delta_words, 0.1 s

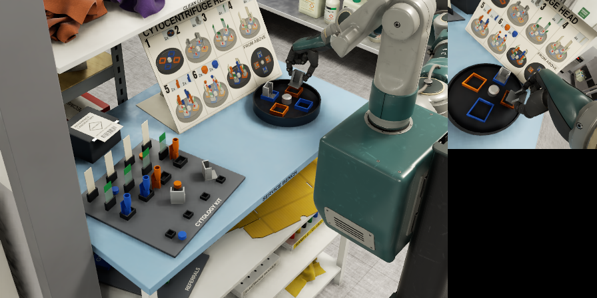R 210 1034 1578, -16 98 -7, -88 -11 47, 16, tips 15 25 124, 15 68 125, 7 45 62, -10 42 56, -22 42 51. Base. Camera 1113, 0 64 77, 100 0 0

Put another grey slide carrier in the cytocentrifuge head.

R left 1 down 3 tipaway 0 close 15t501512497i502489497m500500500r500500500l501500500 B500500500
